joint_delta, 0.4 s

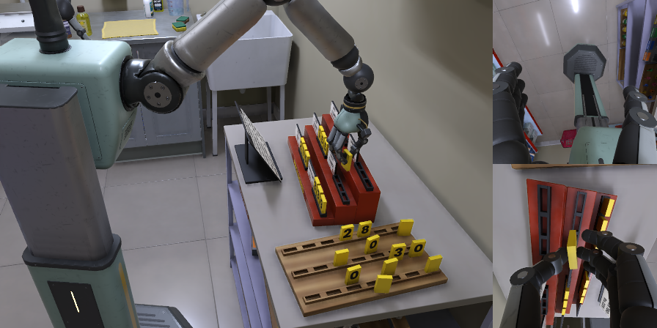R joints 0 137 -66 102 -20 37 -18, 198 -712 206, -1 0 -100, -39 92 0, 6, tips 0 -15 144, 23 18 147, 0 8 146, -23 18 147. L joints 156 33 -115 121 -75 53 -97, 382 151 433, 0 0 -100, 0 -100 0, 126, tips 0 76 145, 23 -74 147, 0 -74 147, -23 -74 147. Torso joints 794. Base. Camera -849 -524 890, 82 8 -57, 9 -100 0

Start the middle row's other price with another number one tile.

R485424563495454432643494t500505498i500501500m500492496r500501500 L501502500501500500500500 B500500500
